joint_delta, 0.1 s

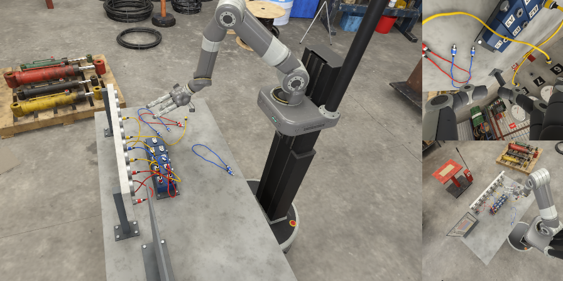R joints 20 45 -21 127 -22 -47 -10, 553 -315 1034, 65 -22 -73, 70 55 45, 18, tips 0 -22 158, 30 125 157, 0 20 160, -30 125 157. Torso joints 968. Base. Camera 836 868 1989, -32 -65 -69, -93 37 8

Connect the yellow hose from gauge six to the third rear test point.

R450504466527626523467501t500500501i500500500m500500500r500500500 B500500500
